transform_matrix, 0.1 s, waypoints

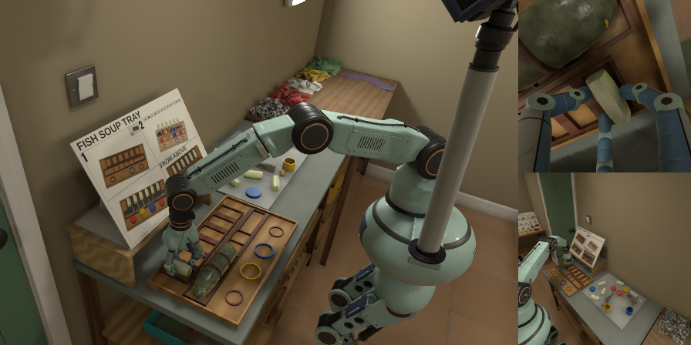R 510 415 39, 0 0 -100, 88 48 0, 37, tips 0 -25 145, 25 14 146, -22 13 145. Base. Camera 90 1057 885, 27 -78 -56, -91 -40 11
matrix: -0.482 0.876 0.003 0.510 0.876 0.482 0.002 0.415 0.000 0.004 -1.000 0.039; gripper: 0.037; thumb: 0.000 -0.025 0.145; index: 0.025 0.014 0.146; middle: -0.022 0.013 0.145
base: 0.000 0.000 0.000

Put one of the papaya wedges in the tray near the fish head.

matrix: -0.483 0.876 0.004 0.510 0.876 0.483 0.003 0.415 0.000 0.005 -1.000 0.035; gripper: 0.023; thumb: 0.000 -0.021 0.144; index: 0.016 0.009 0.143; middle: -0.017 0.014 0.144
